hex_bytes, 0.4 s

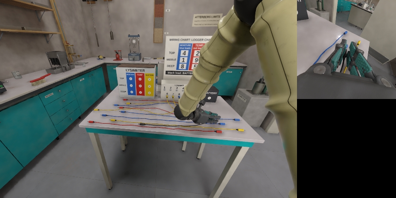R 387 410 530, 92 34 20, 21 0 -98, 12. Base. Camera 1319, 0 47 88, 100 0 0

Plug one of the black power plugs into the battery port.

9B65639F4D7C81B622FF0800800800
